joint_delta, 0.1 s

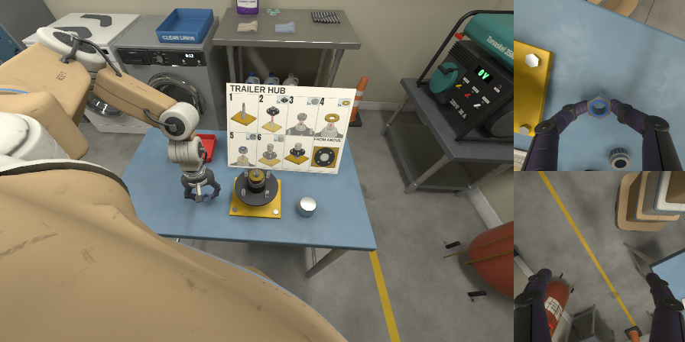R joints -13 131 18 117 -69 35 46, 298 -434 335, 0 0 -100, 0 100 0, 126, tips 0 -74 146, 0 74 147. L joints 83 62 -124 122 -56 -23 106, 237 370 34, -1 0 -100, -79 61 1, 23, tips 0 20 145, 0 -20 146. Torso joints 568. Base. Head 36 54. Camera 74 43 630, 48 34 -81, 58 -81 0

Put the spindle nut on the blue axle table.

L468492498474535486475486t500475489i500536481
